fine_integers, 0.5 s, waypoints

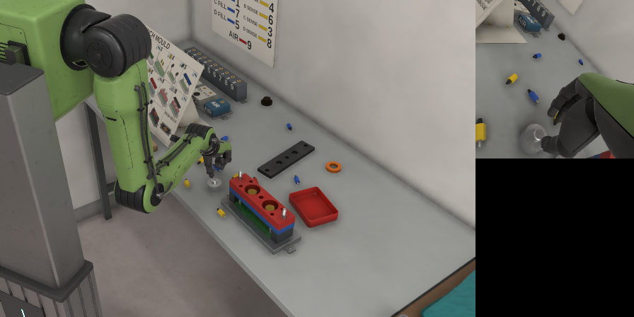R 464 -176 74, 4 0 -100, 100 -5 4, 30, tips 15 24 124, 23 69 126, 6 69 125, -10 40 66. Base. Camera -690 -752 1085, 73 32 -60, 42 -91 2
46391,-17580,7374,22583,21437,445,3023,1534,2413,12408,2349,6924,12560,627,6947,12527,-1007,4026,6594,0,0,0

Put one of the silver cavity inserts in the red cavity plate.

46259,-17260,3567,22485,21525,497,3031,1546,2384,12413,2347,6940,12563,625,6962,12533,-1005,4026,6603,4,0,6
